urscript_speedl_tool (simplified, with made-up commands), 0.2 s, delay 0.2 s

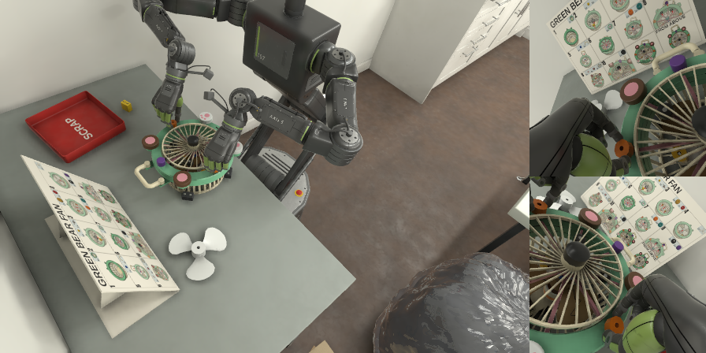R -201 828 828, 1 100 2, -39 2 -92, 8, tips 17 31 124, 16 64 125, 7 44 71, -10 40 62, -21 40 56. L -52 825 656, -1 100 1, 51 0 86, 9, tips 14 -30 124, 15 -63 126, 6 -44 70, -10 -40 62, -21 -40 57. Base. Camera 962, 9 79 60, 99 -12 0

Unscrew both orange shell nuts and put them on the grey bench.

right: speedl(in_tool([0.005, 0.000, 0.000, -0.01, -0.02, -0.05]), a=5)
right: rq_move(255)
right: set_thumb([0.000, 0.000, 0.000])
right: set_index([0.000, 0.000, 0.000])
right: set_middle([0.000, 0.000, -0.007])
right: set_ring([0.000, 0.000, -0.005])
right: set_little([-0.001, 0.003, -0.005])
left: speedl(in_tool([-0.003, -0.002, 0.001, 0.00, 0.00, 0.00]), a=5)
left: rq_move(255)
left: set_thumb([0.000, 0.000, 0.000])
left: set_index([0.000, 0.000, 0.000])
left: set_middle([0.000, 0.000, -0.010])
left: set_ring([0.000, 0.000, -0.009])
left: set_little([-0.001, -0.003, -0.005])
set_base([0.000, 0.000, 0.00])
